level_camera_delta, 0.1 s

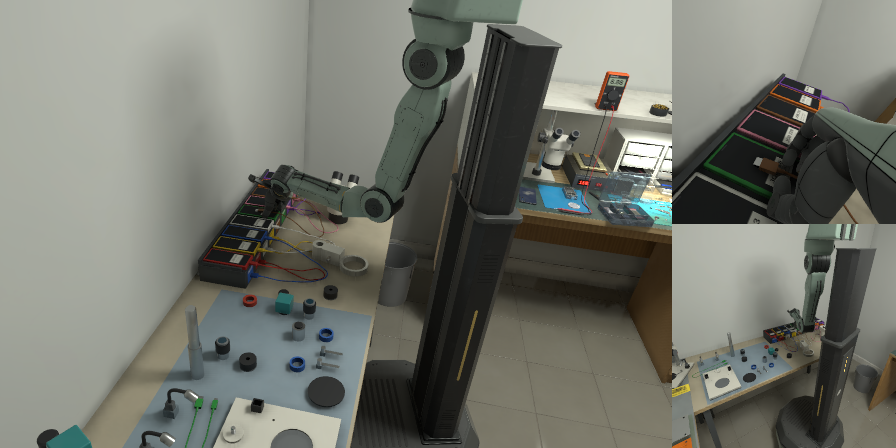R -186 911 1561, -33 94 7, 19 0 98, 7, tips 23 37 128, 24 74 131, 8 53 89, -13 48 79. Base. Camera 1745, 3 52 86, 100 -6 0

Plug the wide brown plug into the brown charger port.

R500497500500500500496t500503499i500496498m500500497r500501497 B500500500
